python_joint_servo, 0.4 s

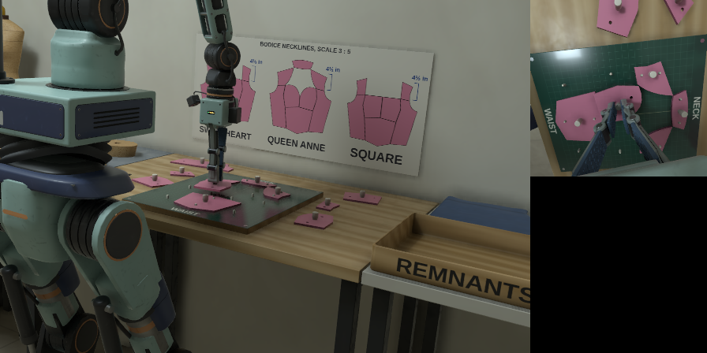R joints -3 43 -10 124 26 16 50, 412 -47 62, -1 0 -100, 99 17 -1, 12. Torso joints 394. Base. Camera -860 -854 417, 86 45 -23, 48 -87 7
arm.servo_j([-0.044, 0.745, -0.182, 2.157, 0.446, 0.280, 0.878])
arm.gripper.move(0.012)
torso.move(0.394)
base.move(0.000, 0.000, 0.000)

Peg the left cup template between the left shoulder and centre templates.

arm.servo_j([-0.027, 0.779, -0.162, 2.146, 0.455, 0.254, 0.869])
arm.gripper.move(0.000)
